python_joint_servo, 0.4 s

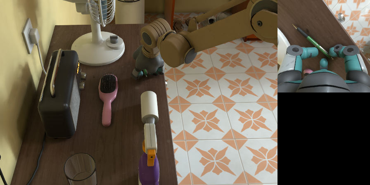R joints 7 67 134 -6 71 -156, 773 -107 817, 32 -14 -94, -82 47 -34, 32, tips 0 -26 109, 23 13 110, -23 13 110. Torso joints 115. Camera 187 542 1577, 49 -51 -71, -73 -69 0
arm.servo_j([0.115, 1.167, 2.331, -0.105, 1.235, -2.725])
arm.gripper.move(0.032)
arm.move_thumb(0.000, -0.026, 0.109)
arm.move_index(0.023, 0.013, 0.110)
arm.move_middle(-0.023, 0.013, 0.110)
torso.move(0.115)

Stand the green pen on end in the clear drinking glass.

arm.servo_j([0.114, 1.173, 2.332, -0.105, 1.235, -2.725])
